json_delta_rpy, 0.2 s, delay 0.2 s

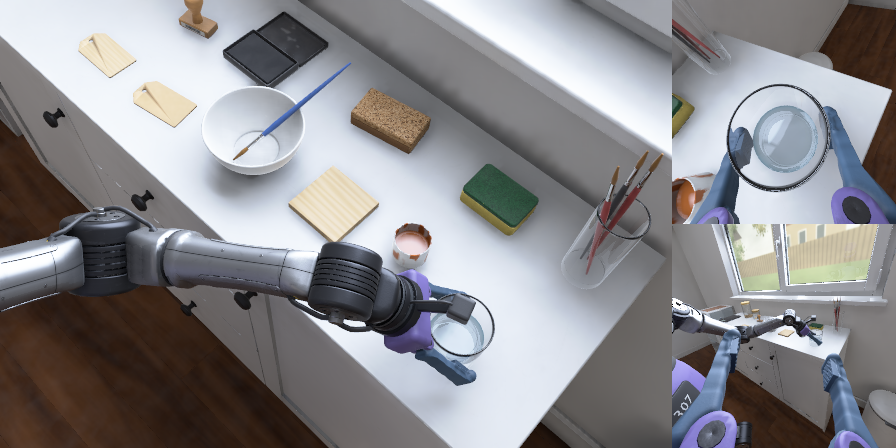R 426 -99 1117, 13 99 -7, 92 -15 -36, 100. L 652 352 851, 70 -3 -72, -5 -100 0, 86. Camera 473 62 1638, 3 50 -87, 100 -3 2

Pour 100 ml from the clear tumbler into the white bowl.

{"left": {"position": {"x": 0.2, "y": -0.1, "z": -0.1}, "grip": 0.75}}
